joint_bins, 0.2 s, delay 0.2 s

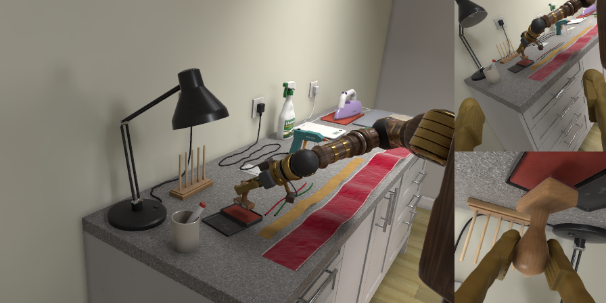R joints 116 125 49 128 11 65 -99, 289 -639 97, 47 -68 -56, 82 57 0, 22. L joints 116 41 36 105 33 -61 45, 397 74 241, -27 -96 -7, -96 27 -3, 100. Torso joints 494. Camera 815 308 602, -42 -84 -35, -90 43 5

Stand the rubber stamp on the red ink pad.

128 126 123 125 125 125 132 0 128 128 128 128 128 128 128 255 128
